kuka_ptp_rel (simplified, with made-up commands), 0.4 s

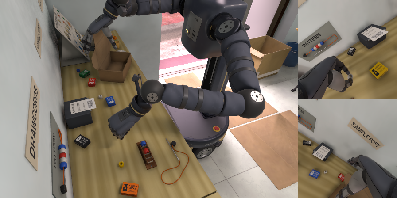R joints 90 -2 -63 76 46 -103 64, 588 86 229, 0 0 -100, 100 0 0, 96, tips 15 -12 123, 21 106 124, 4 106 125, -13 107 122, -28 104 102. L joints 48 67 -41 96 64 -65 28, 585 407 57, 1 -10 -100, -100 -7 0, 5, tips 15 -32 124, 16 -59 125, 7 -45 62, -10 -43 56, -22 -42 51. Torso joints 472. Base. Camera 625 848 628, -23 -70 -68, -95 30 1

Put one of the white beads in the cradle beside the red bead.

L: PTP_REL {A1 0.09, A2 4.10, A3 -2.73, A4 7.35, A5 -11.59, A6 -5.87, A7 0.81}
L: GRIP(0.0)
